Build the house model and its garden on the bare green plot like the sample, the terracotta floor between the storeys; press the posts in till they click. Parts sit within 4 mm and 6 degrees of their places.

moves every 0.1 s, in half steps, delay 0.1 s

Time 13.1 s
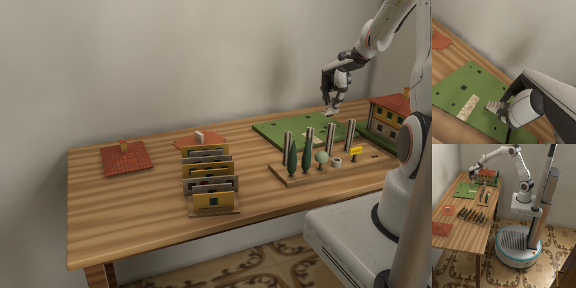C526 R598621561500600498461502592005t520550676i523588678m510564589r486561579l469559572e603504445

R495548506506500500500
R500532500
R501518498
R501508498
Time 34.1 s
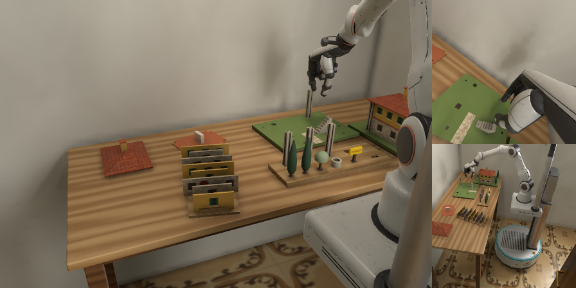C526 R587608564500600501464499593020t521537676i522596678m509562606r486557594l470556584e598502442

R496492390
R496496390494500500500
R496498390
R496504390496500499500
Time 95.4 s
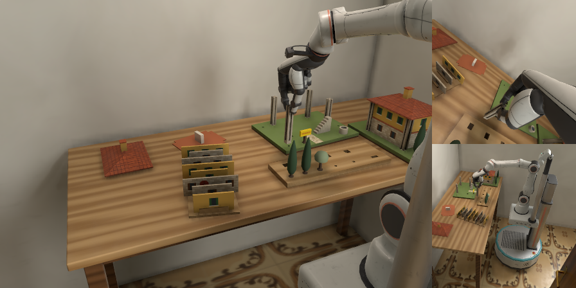C526 R552603516500600500464500593003t521549676i523583678m509562592r486558581l469559574e595526388

R527496603
R527498603503496500500
R526508597m500500499r499502499
R523524595503498500500
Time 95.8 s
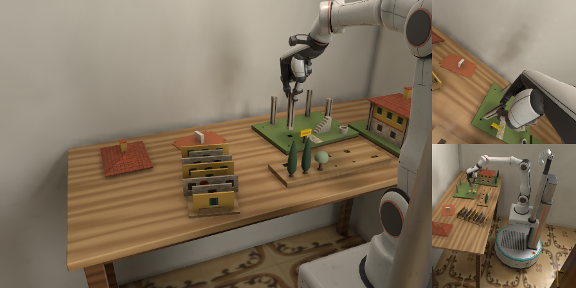C526 R557602539500600499461501592004t521549676i523583678m510564589r486560580l469559573e591527409

R519540572503498500500
R511550542
R504546517504500501500
R500536503
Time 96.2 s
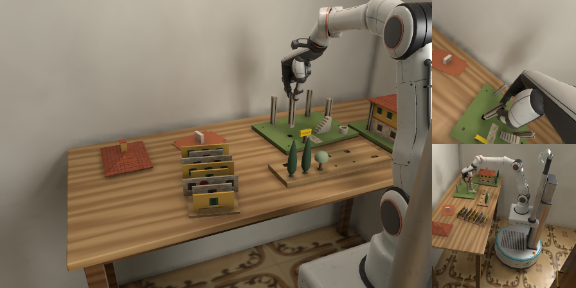C526 R561610555500600498460502591003t521549676i523583678m510564589r485561579l469559573e591532426

R501520498
R500506497
hold
hold
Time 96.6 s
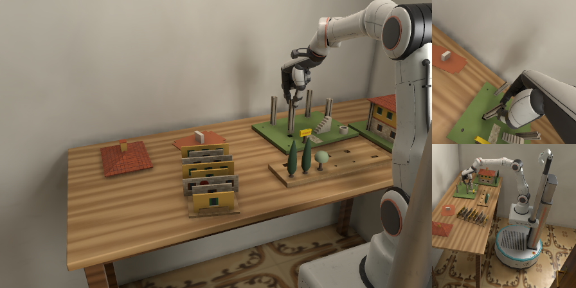C526 R562615556500600500460500591003t521549676i523583678m510564589r485561579l469559573e591532426

hold
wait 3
R500496497
hold
hold
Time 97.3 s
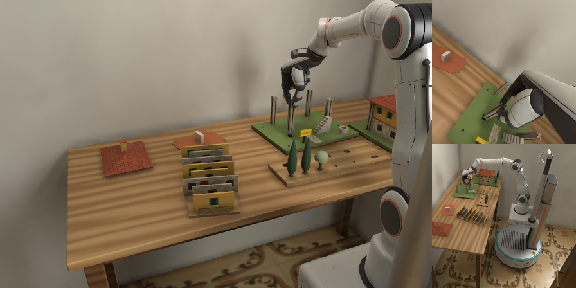C526 R561615556500600500460500591003t521549676i523583678m510564589r485561579l469559573e591532426

hold
hold
Rt502507498
hold
hold
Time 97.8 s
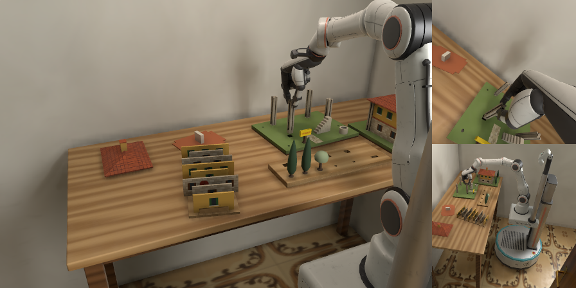C526 R561615556500600500460500591003t522549676i523583678m510564589r485561579l469559573e591532426

hold
R502502494503502500500
R504504493
R502508494503502500500
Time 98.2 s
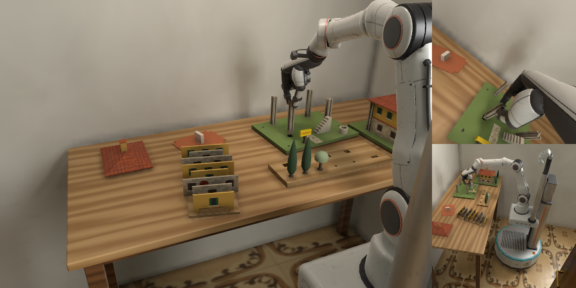C526 R561615555500600501460499592003t522549676i523583678m510564589r485561579l469559573e591532426

R501512496503502500500
R500510497
R501508498
R501508498
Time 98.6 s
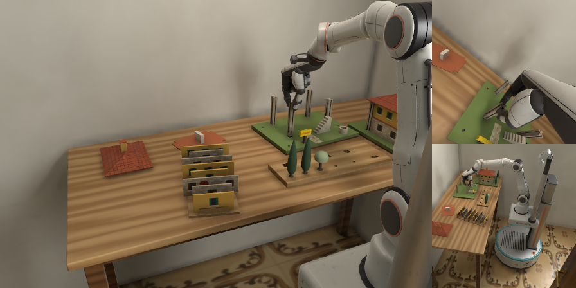C526 R562618555500600502461498592003t522549676i523583678m510564589r485561579l469559573e591532424

R501510498
R500510497
R500510497
hold
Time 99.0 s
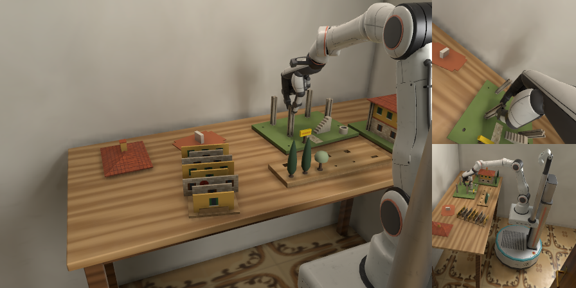C526 R562620555500600502461498592003t522549676i523583678m510564589r485561579l469559573e591532425

R501500498
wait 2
Rt500503499i500497499
Rt500499500i500499500l500500501
Ri500501500l500500501
Rt500499500i500502500l501500500
Rt500498500i500503500l501500500
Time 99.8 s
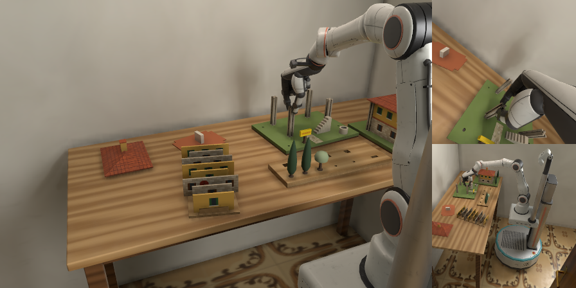C526 R562621555500600502461498592005t522547676i523584678m510564589r485561579l468559573e591532425

hold
Ri499502500m500499502r500499501l500499501
Rt500499500i499502500m500498507r501497504l500500504
Rt499499500m500499506r500497509l501498507
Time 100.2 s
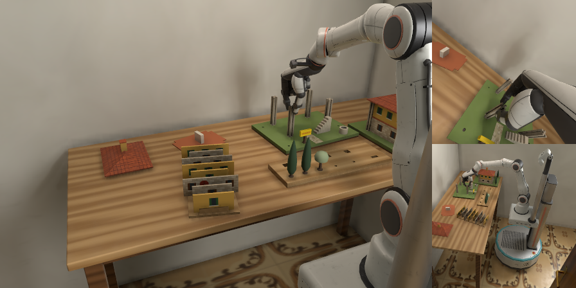C526 R562621555500600502461498592008t522546676i522587678m510564589r485561580l469559573e591532425

Rm499499510r500500507l501499504
R501488498t500499501m499500506r500499504l502497505
R501474498m499501506r500500503l501498504
R503466497t500499500m500500503r500500503l501498504
